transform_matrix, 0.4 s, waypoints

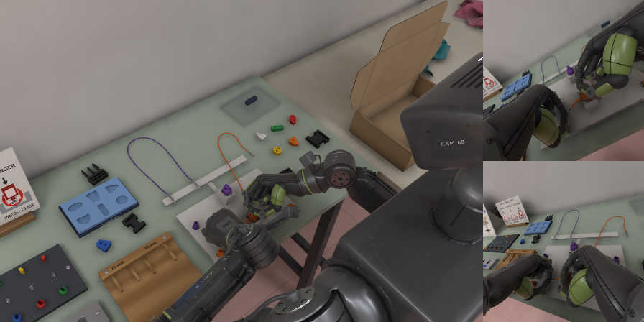R 371 8 52, -11 79 -61, 99 1 -17, 0, tips 18 41 105, 20 51 107, 6 45 63, -10 43 56, -22 42 51. L 371 62 8, 11 -19 -97, -99 -1 -11, 0, tips 18 -37 107, 20 -51 108, 6 -44 64, -10 -42 57, -22 -41 52. Base. Camera -49 461 901, 48 -47 -74, -63 -77 8
right matrix: 0.127 0.986 -0.111 0.371 0.615 0.009 0.788 0.008 0.778 -0.168 -0.605 0.052; gripper: 0.000; thumb: 0.018 0.041 0.105; index: 0.020 0.051 0.107; middle: 0.006 0.045 0.063; ring: -0.010 0.043 0.056; little: -0.022 0.042 0.051
left matrix: -0.014 -0.994 0.107 0.371 -0.981 -0.008 -0.195 0.062 0.195 -0.108 -0.975 0.008; gripper: 0.000; thumb: 0.018 -0.037 0.107; index: 0.020 -0.051 0.108; middle: 0.006 -0.044 0.064; ring: -0.010 -0.042 0.057; little: -0.022 -0.041 0.052
base: 0.000 0.000 0.000

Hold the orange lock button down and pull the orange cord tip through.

right matrix: 0.128 0.986 -0.111 0.371 0.616 0.009 0.788 0.008 0.777 -0.169 -0.606 0.051; thumb: 0.018 0.047 0.102; index: 0.021 0.045 0.104; middle: 0.007 0.045 0.063; little: -0.021 0.041 0.052
left matrix: -0.015 -0.994 0.112 0.372 -0.988 -0.003 -0.154 0.069 0.153 -0.113 -0.982 0.008; thumb: 0.019 -0.041 0.105; index: 0.020 -0.048 0.106; middle: 0.006 -0.044 0.065; ring: -0.010 -0.042 0.058
